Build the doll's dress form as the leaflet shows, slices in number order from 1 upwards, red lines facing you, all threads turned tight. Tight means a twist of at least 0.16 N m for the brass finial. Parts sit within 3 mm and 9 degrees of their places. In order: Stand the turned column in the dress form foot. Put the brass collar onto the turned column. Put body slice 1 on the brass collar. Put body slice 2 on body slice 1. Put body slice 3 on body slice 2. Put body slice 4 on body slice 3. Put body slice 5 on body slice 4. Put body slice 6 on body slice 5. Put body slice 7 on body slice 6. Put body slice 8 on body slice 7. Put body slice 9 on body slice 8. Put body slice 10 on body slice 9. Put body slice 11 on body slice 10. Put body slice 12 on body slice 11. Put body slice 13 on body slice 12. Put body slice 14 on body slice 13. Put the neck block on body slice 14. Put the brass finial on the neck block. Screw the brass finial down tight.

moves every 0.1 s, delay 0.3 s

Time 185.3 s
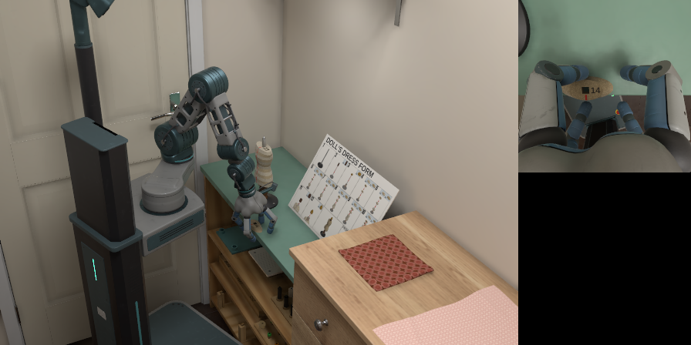C530 R500824705520597510468516406072t500454657i545500657m500545657r454500658e463694713

hold
Rt500512500i489500500m500488500r513500500
Rt500501499i500500499m500499500r502500499
Rt500504498i499500499m500498498r506500497
Rt500506497i496500498m500495497r510500495
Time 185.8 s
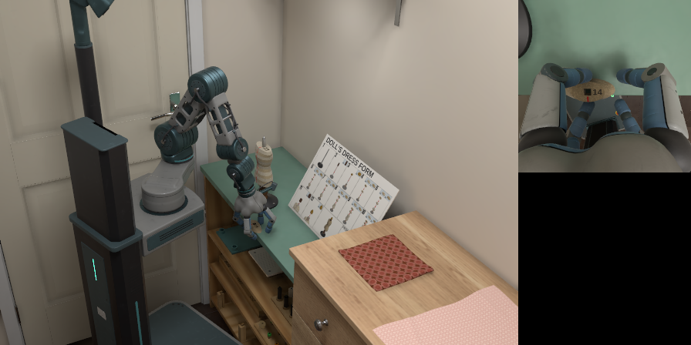C530 R500823706521597510469517406054t500461658i536500657m500535657r463500658e462694713

Rt500507498r509500497
Rt500507498i495500499r509500498
Ri498500500m500498500
Ri497500499
hold
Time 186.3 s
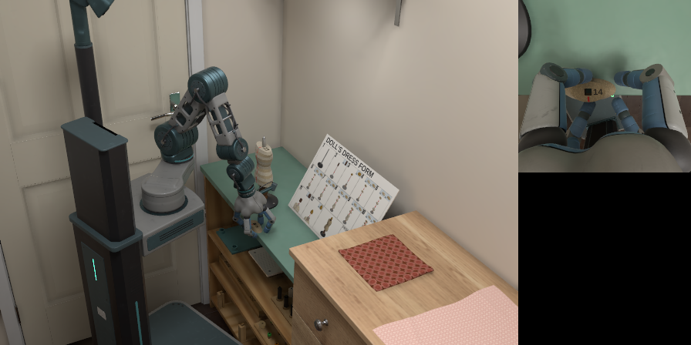C530 R500824705521597510469516406049t500461657i532500655m500529655r464500657e463694712

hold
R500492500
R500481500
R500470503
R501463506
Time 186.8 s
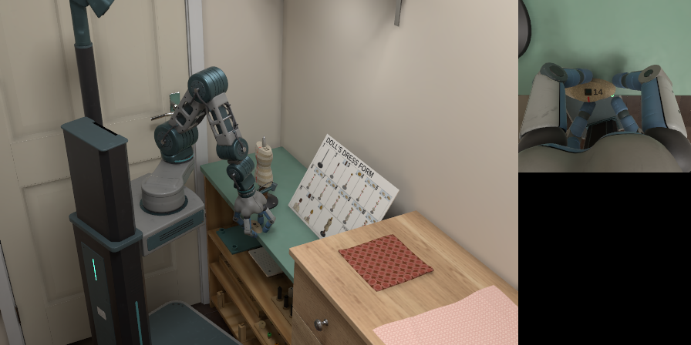C530 R500823705520597510469516406048t500462657i529500655m500529655r464500657e462693713

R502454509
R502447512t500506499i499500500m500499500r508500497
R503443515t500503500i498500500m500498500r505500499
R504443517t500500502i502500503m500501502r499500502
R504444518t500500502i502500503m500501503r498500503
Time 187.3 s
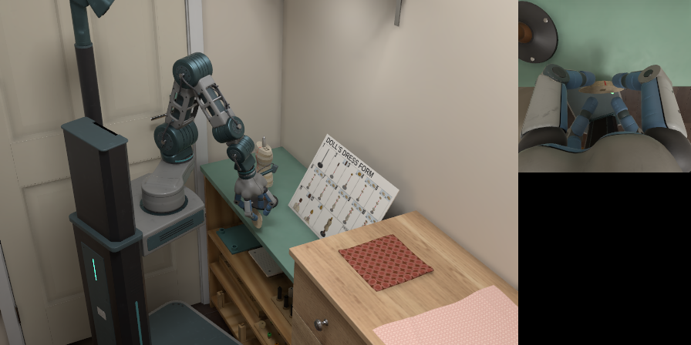C530 R501801709521597510469516406041t500468655i529500654m500528655r472500655e446684726

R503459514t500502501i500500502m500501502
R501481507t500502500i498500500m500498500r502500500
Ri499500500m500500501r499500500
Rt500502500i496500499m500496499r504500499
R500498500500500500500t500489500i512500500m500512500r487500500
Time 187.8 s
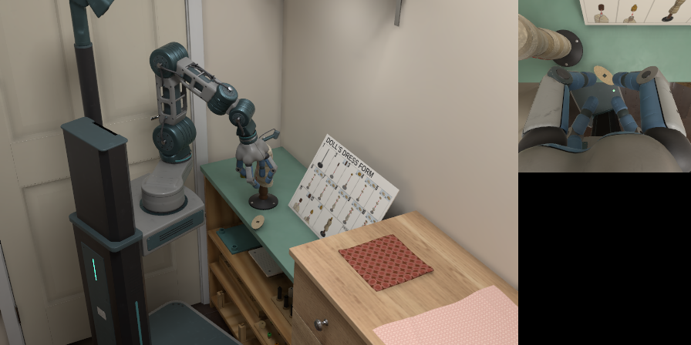C530 R502779716521597509469516406039t500470657i529500657m500529657r472500657e431682735

R500493500t500487500i514500500m500514500r486500500
R500500500499504502500
R500519499499512508500
R501538499498521513500
R502548499496530516500m500501500
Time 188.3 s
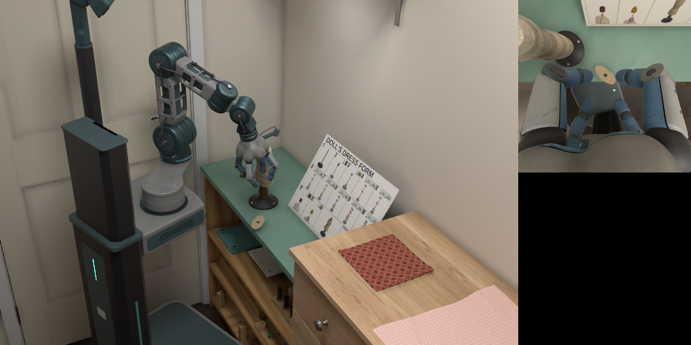C530 R502778716520598509467515407061t500459657i540500657m500540657r460500657e430682736

R500552499496534514500
R499553499498535507500
R498548499499530502500
R498538499499519500500
R499524499500510499500
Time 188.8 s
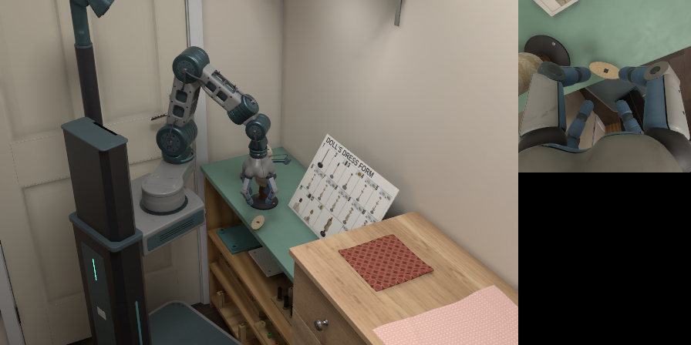C530 R502802715499600500424500435065t500458657i542500657m500542657r458500657e453686729

R500511500
hold
hold
hold
R499505500
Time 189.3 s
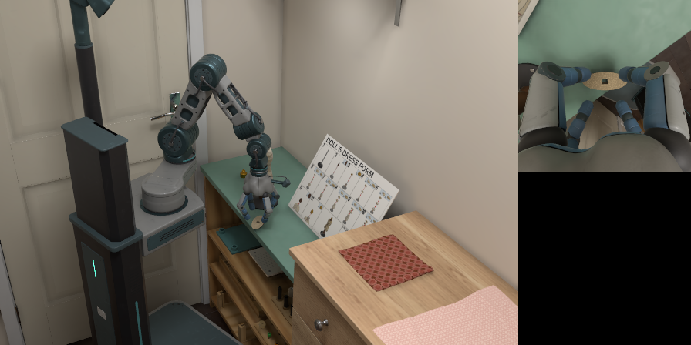C530 R502813715500600500413500451065t500458657i542500657m500542657r458500657e462689726

R499511500
R500514500
R501514499
R500514499
R500513500
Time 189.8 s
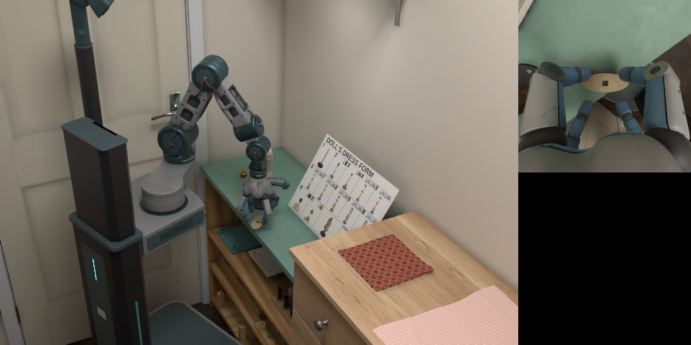C530 R501817715500600500413500451065t500458657i542500657m500542657r458500657e465690725

hold
R500502500
hold
hold
hold
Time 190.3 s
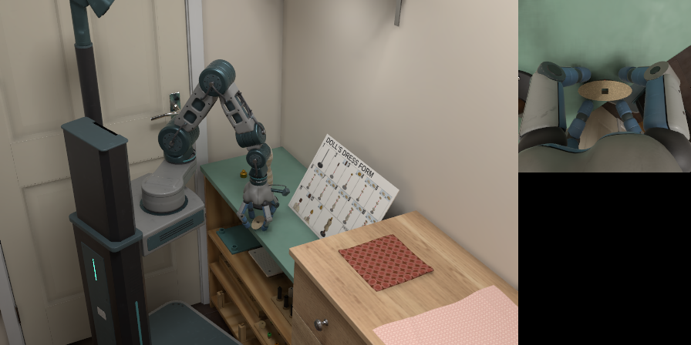C530 R501822715500600500413500451065t500458657i542500657m500542657r458500657e469693724

Ri499500500m500498500r501500500
R500500500500498500500t500504499i494500499m500493498r506500499
R500500500500491500500t500501500i499500500m500499500r501500500
R499500499500484500500t500503500i495500499m500495499r505500499e497502500
R499500498500478500500i499500501m500500501r500500501
R498500498500474500500i497500500m500497500r503500500
R498500498500471500500t500499501i502500501m500501501r499500501
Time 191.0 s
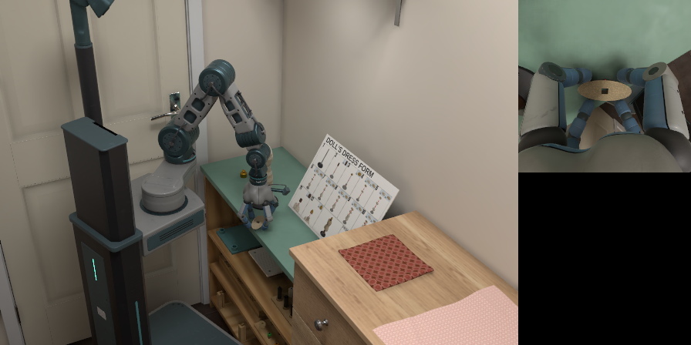C530 R501822715500600500419500441059t500460657i539500657m500538657r461500657e469693724

R498500498500471500500t500502500i496500499m500496499r504500499
R496500497500477500500t500506499i492500498m500492498r509500498
R494500495500484500500m500493498r507500498
R494500494500489500500t500503499i496500499m500496499r504500499
R495500495500492499500t500501500i498500500m500498500r502500500
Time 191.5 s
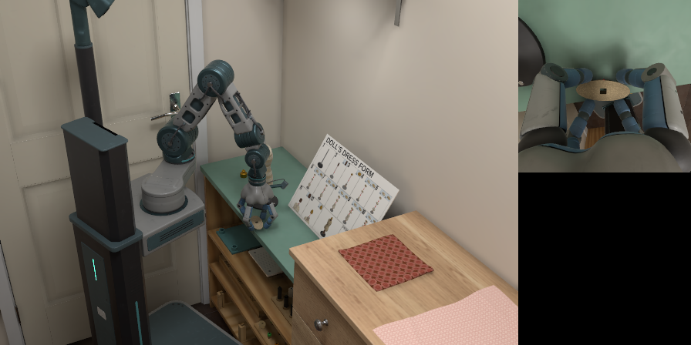C530 R500822714500600500455500411052t500463657i535500656m500534657r465500657e468693724

R497501497502496495500i499500500m500499500r501500500
R497502498504498491500i500500501r501500500e487501491
R497503499506500488500t500501500m500501500r499500500e482502488
R498502500506500489500
R499501500503500493500t500499500i500500499e490502493
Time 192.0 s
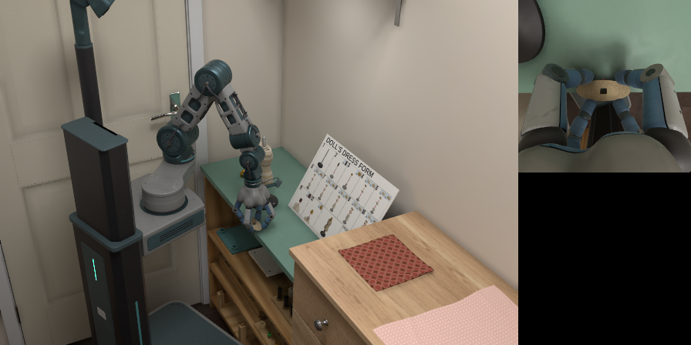C530 R498822711506600503467505406052t500463657i536500657m500534657r465500657e464692721

R501500499501500497500t500499500i501500500m500502500r499500500
hold
hold
R500500500t500505500i496500500m500496500r504500500
Ri495500500
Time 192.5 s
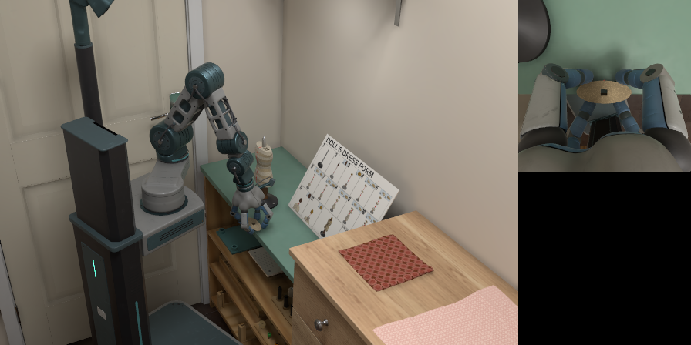C530 R498823711517598508468514406054t500463657i536500657m500536657r464500657e460693718

Rt500505500i495500500
Rt500501500i498500500m500499500r501500500
Rt500503499i494500498m500494498r506500498
Rt500506497i490500496m500489496r511500496
Rt500508497i488500495m500488496r512500496
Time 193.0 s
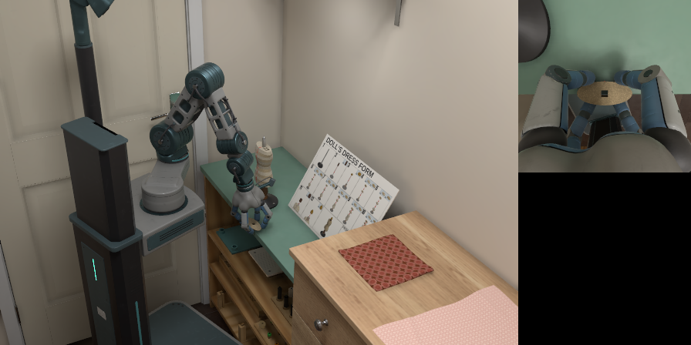C530 R498823711517598508468514406048t500467658i534500658m500534657r466500657e460693718

Rt500507498i490500497m500491497r509500497
hold
Rt500496502i506500503m500506503r494500503
Rt500498501i502500502m500502502r498500502
Rt500502499i497500499m500496499r504500499
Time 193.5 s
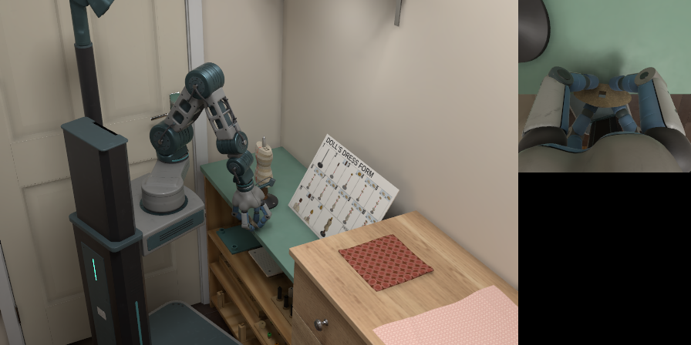C530 R498823711517598508468513406027t500476655i521500653m500522653r478500653e460693718

Rt500505498i492500497m500492497r508500497
Rt500498501i503500501m500503501r497500501
Rt500495503i509500504m500508504r492500504
Ri510500504m500509504r491500504
Ri505500502m500505502r495500502
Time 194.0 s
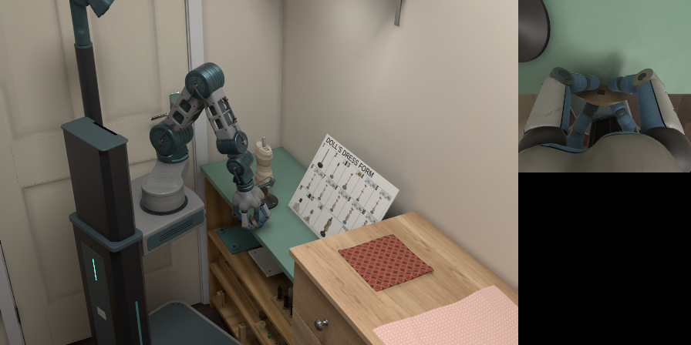C530 R498823711517598508468513406027t500476655i520500654m500521654r479500654e460693718

Rm500501500r499500500
hold
hold
hold
R501498501497499506500t500505500i495500500m500496500r504500500
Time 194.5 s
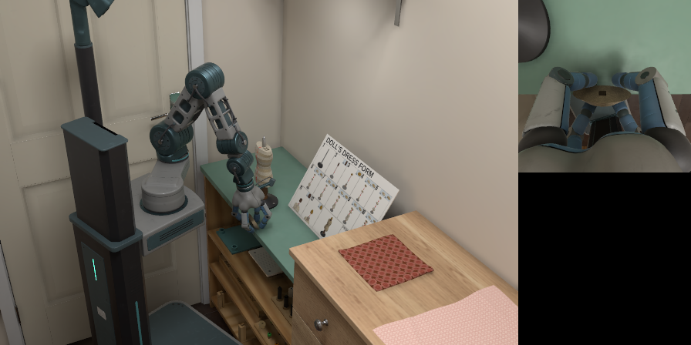C530 R498823711517598508468513406039t500471657i529500658m500529657r471500657e460693718

R502496502495499511500
R503495502494500512500t500505500i495500500m500496500r504500500
R502496501495501510500t500501500i498500500m500499500r501500500
R502497502497500506500t500504498i494500497m500494498r506500498
R503499502t500501500i499500500m500498500r502500500
R504500502t500503499i496500499m500497499r503500499
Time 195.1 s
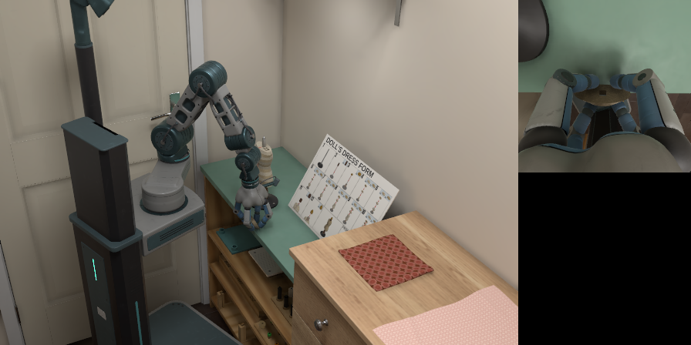C530 R498821712504600502468503405029t500476658i524500658m500525657r475500657e463693723

R504500502t500504498i493500497m500494497r506500497
Rt500499501i501500501m500502501r498500501
Rm500502502r498500502
Rt500499500i500500501m500500501r499500500
Rt500499501i502500501m500500501r499500501
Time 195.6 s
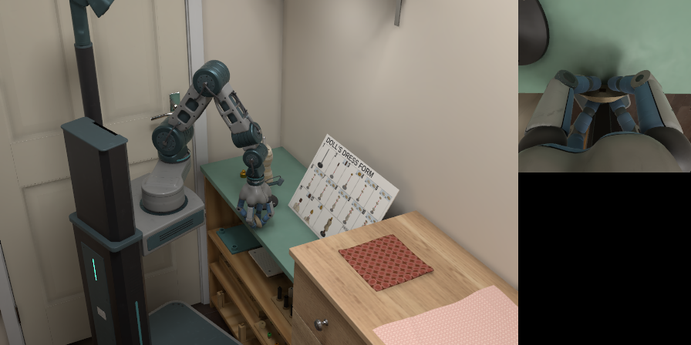C530 R500821713500600500468500405021t500480656i519500656m500520655r480500655e465693724

Rt500499500
Ri502500500
hold
hold
Rt500501500i497500499m500497499r503500499
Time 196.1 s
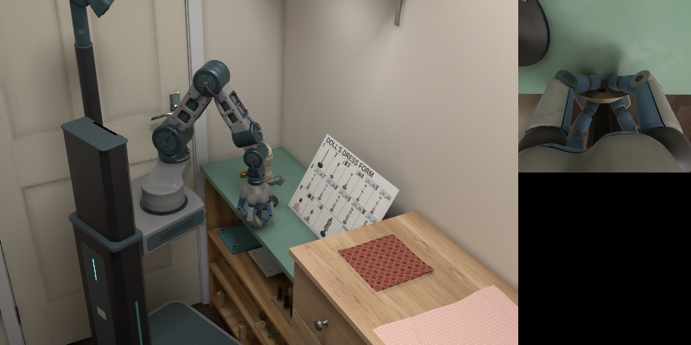C530 R500821713500600500468500405026t500477657i522500658m500522658r477500657e465693724

R501500500499500501500t500504498i493500497m500492497r507500497
R504499501497500506500t500501500i499500500m500498499r502500499
R506498502495500511500t500503499i496500498m500495498r505500498
R508497504494500513500t500504498i493500497m500493496r507500497
R508498504493500513500m500492497
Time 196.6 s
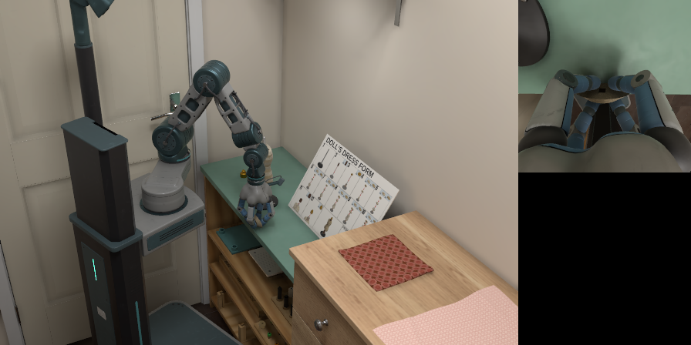C530 R500821713499600499468499405021t500479656i520500656m500519657r480500656e466694725

R508499503493500513500i493500497r505500498
R508500503493501514500t500503499
R508501503493501514500
R507503503494500513500
R507503503494500513500
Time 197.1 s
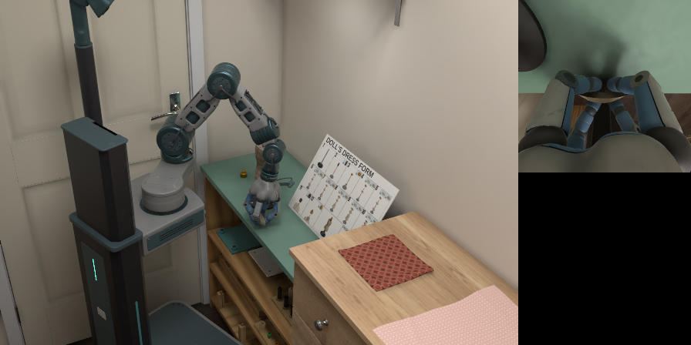C530 R503820714476596488470481407018t500481656i519500656m500518656r482500656e478700731

R507503503494500513500
R505502502496500508500
hold
hold
hold
